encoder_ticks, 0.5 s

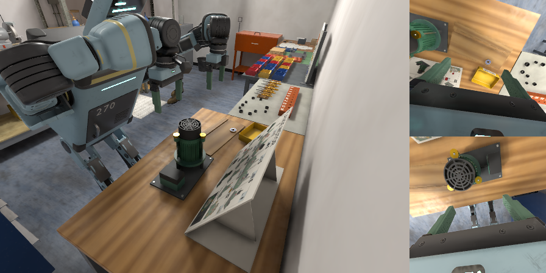R joints 147 19 -89 95 -63 98 -102, 444 -43 287, 0 0 -100, 0 -100 0, 103. L joints 148 45 -94 100 -67 102 -123, 483 233 278, 0 -1 -100, -1 100 -1, 110. Torso joints 379. Base. Camera 821 -518 579, -37 73 -58, 88 47 4
3717,2268,1038,3132,1333,3157,889,103,3727,2566,975,3187,1285,3204,649,110,379,0,0,2048

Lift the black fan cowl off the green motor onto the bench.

3649,2176,1003,2995,1261,3125,826,103,3728,2565,976,3187,1285,3203,650,110,379,0,0,2048
